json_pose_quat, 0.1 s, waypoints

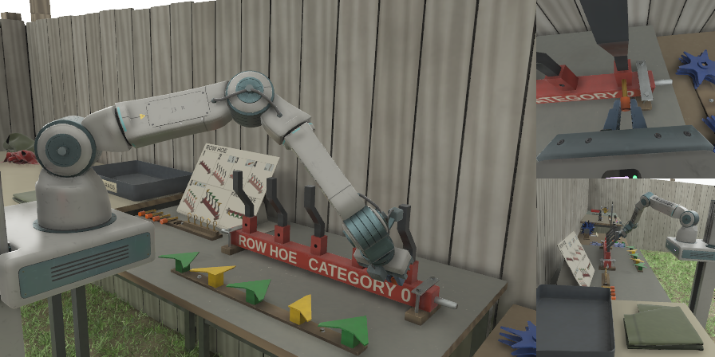R 543 -508 102, 71 0 -71, 0 -100 0, 16. Base. Camera -415 -930 552, 75 63 -22, 65 -76 2
{"arm": {"position": [0.543, -0.508, 0.102], "rotation": [0.001, 0.924, 0.000, 0.383], "gripper": 0.016}, "base": [0.000, 0.000, 0.000]}

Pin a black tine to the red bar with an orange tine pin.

{"arm": {"position": [0.548, -0.508, 0.103], "rotation": [0.003, 0.925, 0.000, 0.380], "gripper": 0.000}, "base": [0.000, 0.000, -0.001]}
